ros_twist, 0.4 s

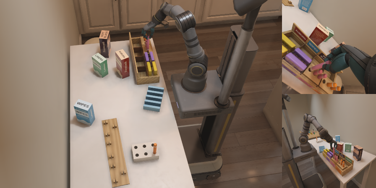R 281 -339 194, 0 0 -100, 100 1 0, 8, tips 13 27 104, 18 46 105, 3 49 105. Base. Camera 534 1112 1373, -9 -64 -76, -99 14 1

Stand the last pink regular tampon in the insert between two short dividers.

twist: {linear: {x: 0.001, y: 0.002, z: -0.016}, angular: {x: -0.04, y: 0.03, z: 0.00}}
gripper: {position: 0.000}
thumb: {thumb_x: 0.000, thumb_y: 0.000, thumb_z: 0.000}
index: {index_x: 0.000, index_y: 0.000, index_z: 0.000}
middle: {middle_x: 0.000, middle_y: 0.000, middle_z: 0.000}
cmd_vel: {linear: {x: 0.000, y: 0.000}, angular: {z: 0.000}}
